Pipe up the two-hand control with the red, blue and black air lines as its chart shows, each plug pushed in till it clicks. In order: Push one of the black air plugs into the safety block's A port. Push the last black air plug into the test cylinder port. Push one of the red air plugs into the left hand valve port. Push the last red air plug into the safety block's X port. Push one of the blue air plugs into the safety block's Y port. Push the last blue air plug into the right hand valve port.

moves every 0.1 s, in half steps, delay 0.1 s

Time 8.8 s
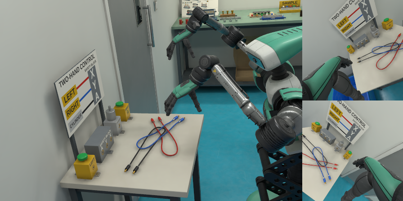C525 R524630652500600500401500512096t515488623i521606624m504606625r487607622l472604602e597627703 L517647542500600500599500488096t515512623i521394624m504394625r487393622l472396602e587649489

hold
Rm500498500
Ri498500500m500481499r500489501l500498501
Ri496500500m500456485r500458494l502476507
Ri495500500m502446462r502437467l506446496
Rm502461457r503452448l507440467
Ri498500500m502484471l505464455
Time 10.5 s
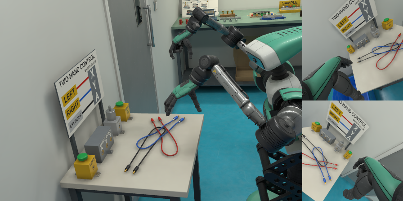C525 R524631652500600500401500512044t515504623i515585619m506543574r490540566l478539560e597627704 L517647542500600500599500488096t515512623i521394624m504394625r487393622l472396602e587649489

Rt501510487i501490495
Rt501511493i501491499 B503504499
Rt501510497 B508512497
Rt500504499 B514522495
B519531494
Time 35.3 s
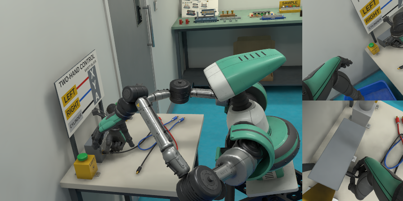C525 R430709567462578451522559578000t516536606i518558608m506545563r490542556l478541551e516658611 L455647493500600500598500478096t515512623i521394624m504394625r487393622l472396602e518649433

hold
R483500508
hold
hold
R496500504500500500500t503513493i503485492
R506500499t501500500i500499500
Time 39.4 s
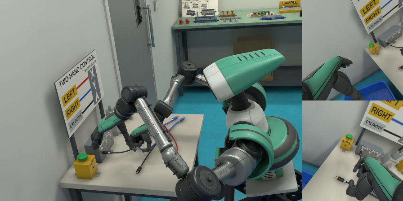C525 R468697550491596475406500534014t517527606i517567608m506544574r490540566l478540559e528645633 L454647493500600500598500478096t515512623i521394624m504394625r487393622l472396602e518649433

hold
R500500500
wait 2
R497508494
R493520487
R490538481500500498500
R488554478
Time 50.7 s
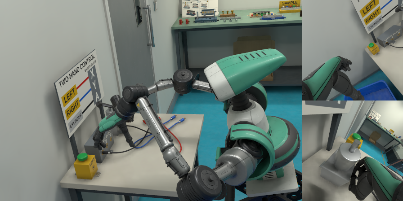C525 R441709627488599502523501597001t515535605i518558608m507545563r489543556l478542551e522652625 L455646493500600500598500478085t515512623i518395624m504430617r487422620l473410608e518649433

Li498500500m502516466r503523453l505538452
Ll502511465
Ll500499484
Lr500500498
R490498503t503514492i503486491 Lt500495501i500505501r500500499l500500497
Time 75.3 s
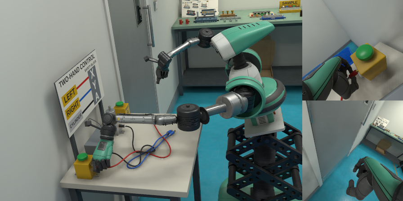C525 R488692724474597501505501600013t517527607i517568608m507543574r490540566l479539560e567639750 L425709542494600504533498595002t520465606i519443606m507455563r490458556l478458551e521662556

L494500501498496500500
hold
hold
hold
L496500500502496502500
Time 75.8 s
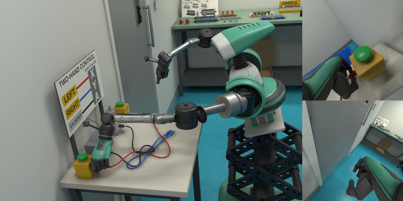C525 R489692724474597501505501600013t517527607i517568608m507543574r490540566l479539560e567639750 L424709542494600503530499595002t520465606i519443606m507455563r490458556l478458551e520663559

L494500501501494506500
L490500503501494506500
L488500503501492506500
L483500504
L481502504
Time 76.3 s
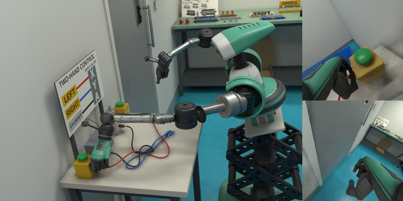C525 R489692724474597501505501600013t517527607i517568608m507543574r490540566l479539560e567639750 L422709542489599503524499597002t518465606i519443606m507455563r490458556l478458551e519663560

L483502506
L485502506
hold
Lt505475482i506524483
hold
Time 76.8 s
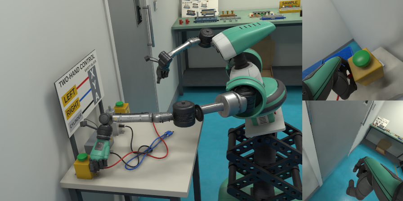C525 R489692724474597501505501600013t517527607i517568608m507543574r490540566l479539560e567639750 L421709542489599503523499597001t516465605i519443607m507455563r490458556l478458551e517664565

hold
L494500501500502500500t504480488i504519488
L498500500t501493497i501507497
L498500500t500501500i500501500
L498500500t500501500i500499500
Lt500502500i500499499
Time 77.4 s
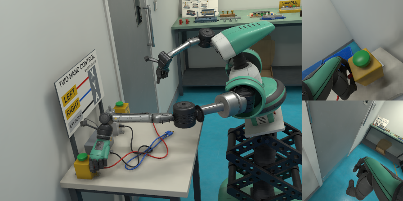C525 R489692724474597501505501600013t517527607i517568608m507543574r490540566l479539560e567639750 L421708542488599503524500597004t515466606i518441608m507455563r490458556l478458551e518663563

Lt501502500i500499499
L502496498t501506500i500494499m500501502r500501501l500501501
L504490500t501507500i499492500m500501505r500503503l500500503
L507480505500502500500t501505500i499494501m500502507r500502506l501502505
L513474512500504500500t501501500i499498501m500501507l500501503
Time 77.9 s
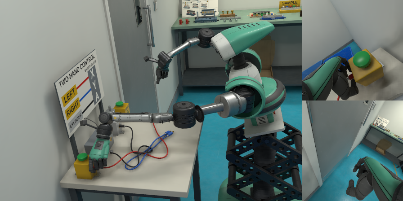C525 R488692724474597501505500600013t517527607i517568608m507543574r490540566l479539560e567639750 L421707543489599503524499597014t516474606i518434607m507456567r490460558l478459553e518663563

L521468525500510502500t501499500m500500506r500500503l501502503e521478458
L530468540500514502500r500500502l501501503
L540470555502520502500r500500502
L546474570502526502500r500500502l500500502
L551476581502528502500r500500502
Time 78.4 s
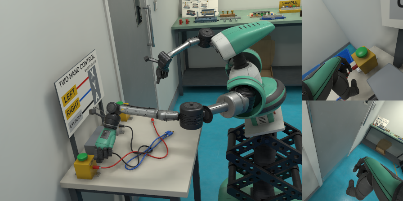C525 R488692724474597501505501600013t517527607i517568608m507543574r490540566l479539560e567638750 L428700553487599505537500593014t517473606i517433608m507456574r490460564l479461558e524659552

L554478585504530502500l500500501
L554478589504532502500e524494471
L554480589504532502500e521494476
L554484589504532502500e516492484
L554484589504530502500
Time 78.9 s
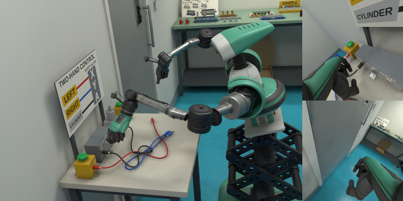C525 R488692724474597501505501600013t517527607i517568608m507543574r490540566l479539560e567639750 L442695576486599510561500579014t517473606i517433608m507456574r490460566l479461559e532658542

L556486589504530500500
L556494587502532500500
L554498589504532502500
L554502589504532500500
L554506589504532500500e493492509
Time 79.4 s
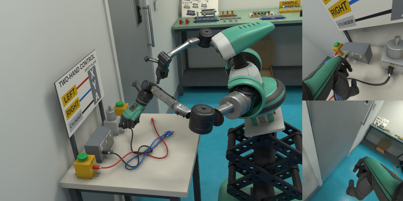C525 R488692724474597501505500600013t517527607i517568608m507543574r490540566l479539560e567638750 L456693601488598516581500559014t517473606i517433608m507456574r490460566l479461559e534657540

L554506589504530500500
L554508589504530500500
L554508589504530500500
L552508585504530500500
L549506580506528501500
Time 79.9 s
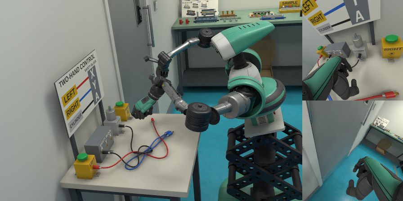C525 R488692724474597501505501600013t517527607i517568608m507543574r490540566l479539560e567638750 L470695625492597522594500534014t517473606i517433608m507456574r490460566l479461559e531657544

L542506567504524500500e486494520
L534504554504520500500
L522502537502514500500
L514502522502508500500
L507500511
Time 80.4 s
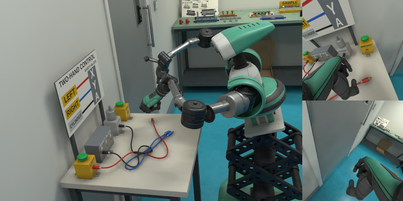C525 R488692724474597501505501600013t517527607i517568608m507543574r490540566l479539560e567638750 L479697640496597525599500516014t517473606i517433608m507456574r490460566l479461559e527656549

hold
hold
hold
L499510506
L499522512500502500500
L498540518
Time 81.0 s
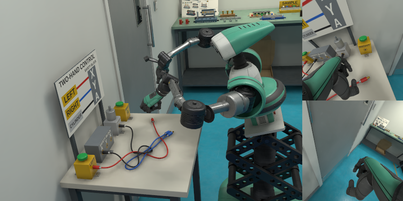C525 R488692724474597501505500600013t517527607i517568608m507543574r490540566l479539560e567638750 L479697642496597526599500515014t517473606i517433608m507456574r490460566l479461559e526657550

L498554520498502500500
L500562518e488514515
L501562510
L502550504
L502538500t500497500i500503500
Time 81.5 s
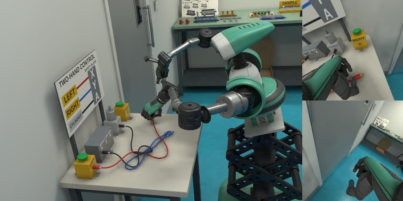C525 R488692724474597501505501600013t517527607i517568608m507543574r490540566l479539560e567638750 L478711646497597525599500514014t517473606i517433608m507456574r490460566l479461559e523661554

L500522500t501495500i501505500
L500512500i501505500
Lt500497500i500505500
Li500505500
L500500500t500499500i501505500
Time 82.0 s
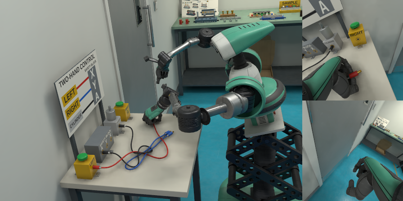C525 R488692724474597501505501600013t517527607i517568608m507543574r490540566l479539560e567638750 L478717646497597525599500514006t518468606i518438608m507456574r490460566l479461559e522663554

Li500501500
Lt501491495i502509494m500500499r500499499l500500499
Lt503481489i504518488m500500497r500500497l501500497
Lt504475483i506523482
Lt503476485m500500497r500500497l501499497
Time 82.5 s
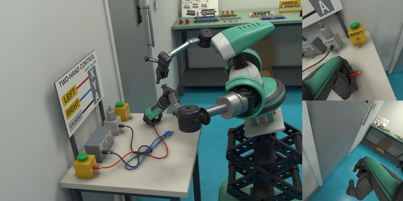C525 R488692724474597501505501600013t517527607i517568608m507543574r490540566l479539560e567638750 L478718646497597525599500514002t518466605i519443607m507456572r490460564l479461558e522663554

Li505523485m500500497r500500497
Lt502480489i504520488m500500497r500500497l500500498
Lt502485492i504517490m500500497r500500497l500500498
Lt501489495i502513493m500500497l500500498
L500498500m500500497r500499497l500499498
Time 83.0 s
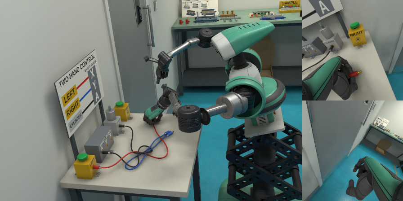C525 R488692724474597501505501600013t517527607i517568608m507543574r490540566l479539560e567638750 L478718646497597525599500514001t518465605i518442608m507456568r490460560l479460554e522663554

L500492498i501513492m500500497l500499498
L500486498
L501476494500498500500t504489494m500499498r499499499l500499499
L499468488500494500500
L494464479500490502500
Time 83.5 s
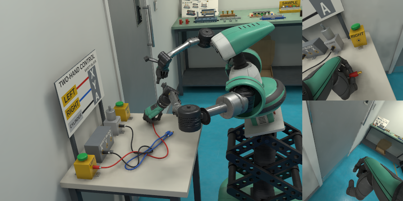C525 R488692724474597501505501600013t517527607i517568608m507543574r490540566l479539560e567638750 L478715646497597525599500515002t517466606i518443608m507456563r490459557l478459552e523663554

L489462471500484502500r500498499
L485466460500476502500e509482489
L481472453500470504500
L480478447498466504500
L478480445498464504500
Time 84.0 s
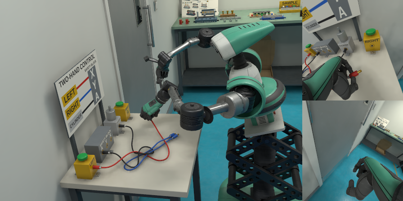C525 R488692724474597501505501600013t517527607i517568608m507543574r490540566l479539560e567638750 L475706637490597524595502532002t519466606i518443608m507455563r490457556l478459551e525659551

L477480443498462504500
L477482443496462504500
L476482445496462504500e502490498
L476484445496462504500e502488498
L476488445496464504500
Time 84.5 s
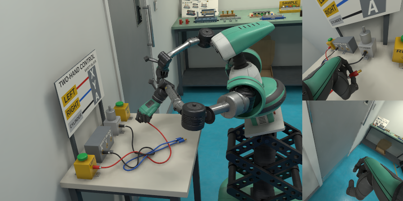C525 R488692724474597501505501600013t517527607i517568608m507543574r490540566l479539560e567638750 L469701621480597516578506562002t519466606i518443608m507455563r490457556l478459551e527658549

L477494443496464504500
L475498443496462504500
L475502443496462502500
L477508443496462502500
L477510443496462504500
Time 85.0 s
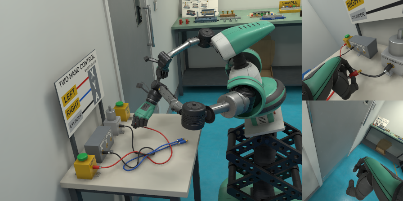C525 R488692724474597501505501600013t517527607i517568608m507543574r490540566l479539560e567638750 L462699605473596504552510585002t519466606i518443608m507455563r490457556l478459551e526658549

L476510445494464503500e495498507
L476510445494464501500
L476510445496464502500
L478510449496466500500
L484506464496476500500
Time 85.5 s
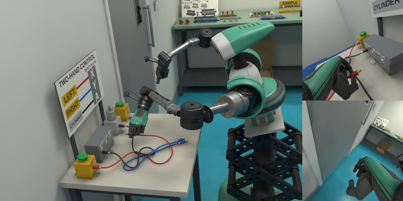C525 R488692724474597501505501600013t517527607i517568608m507543574r490540566l479539560e567638750 L456702589473596491520515597002t519466606i518443608m507455563r490457556l478459551e525659551

L492504479498486500500
L495502487502492500500
L497498492504494500500
L502496504508500501500
L508494517514508500500
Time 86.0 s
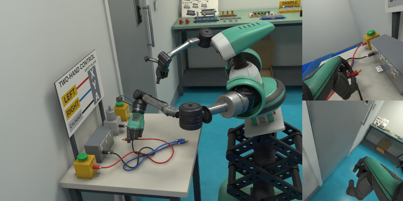C525 R488692724474597501505501600013t517527607i517568608m507543574r490540566l479539560e567638750 L453703583475596487506515599002t519466606i518443608m507455563r490457556l478459551e524660552

L513492526516514498500
L515490528514516498500
L511492523512512499500t500488494
L506496515508508499500
L503498506504504498500
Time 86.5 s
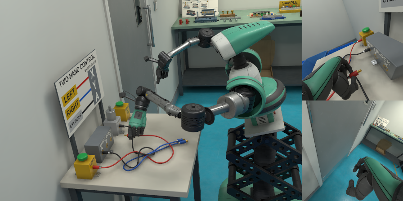C525 R488692724474597501505501600013t517527607i517568608m507543574r490540566l479539560e567638750 L456702589475597502516503599002t519466606i518443608m507455563r490457556l478459551e526660549

hold
hold
L487502505e495492509
L475506509500500498500
L456510515
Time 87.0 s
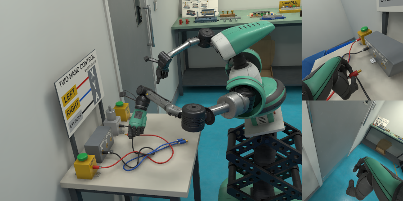C525 R488692724474597501505500600013t517527607i517568608m507543574r490540566l479539560e567638750 L455702591475597504518500598002t519466606i518443608m507455563r490457556l478459551e526659550

L444520518498500496500t500488494
L444524518t500487493i503514491
L454528515t501484491i504517489
L471522509500500500500t501481489i504519487
L483514504t502479488i505521485
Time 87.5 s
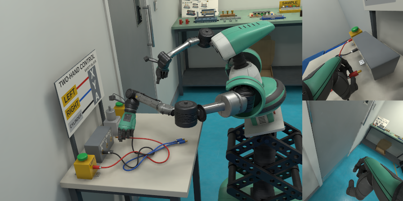C525 R488692724474597501505500600013t517527607i517568608m507543574r490540566l479539560e567638750 L442707595478598503518501598002t518466606i518443608m507455563r490457556l478459551e519661560

hold
L498500500t502484491i504517489m500499499r500499499l500499499
Lt502488494i503513492
Lt501489494
hold
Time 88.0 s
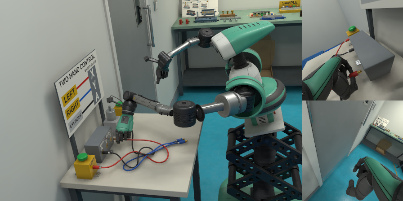C525 R488692724474597501505501600013t517527607i517568608m507543574r490540566l479539560e567638750 L440709595478598503518501598002t518466606i518443608m507454562r490456555l478458550e518662562

hold
L500500500
L498500500
L496498500500498500500
L494498501
L492498501500498498500
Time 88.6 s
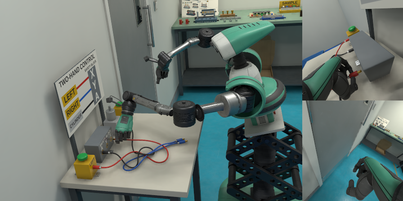C525 R488692724474597501505501600013t517527607i517568608m507543574r490540566l479539560e567638750 L439709595478598503517501599003t518466606i518443608m507454562r490456555l478458550e518662563

L490498503
L492498503500498500500
L492500503500496500500
L494500503
L496500504500498500500
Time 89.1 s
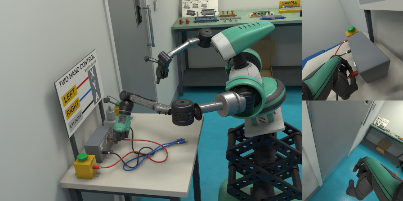C525 R488692724474597501505500600013t517527607i517568608m507543574r490540566l479539560e567638750 L437709596479598503514500599003t518466606i518443608m507454562r490456555l478458550e517662566

Lt501487494i503514491m500501501r500501501l501501501
Lt502484492i504517489
Lt502482490i504519487
Lt503479488i505521485
Lt504476484i506524481
L496500502t504475483i506524480
L494500501
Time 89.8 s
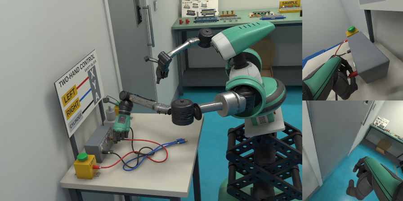C525 R489692724474597501505500600013t517527607i517568608m507543574r490540566l479539560e567638750 L436709596479598503514500599001t517465605i518443608m507455563r490457556l478458551e517662567

L490500503t504475484
L487500505
L485500506
L481500506
L481500506
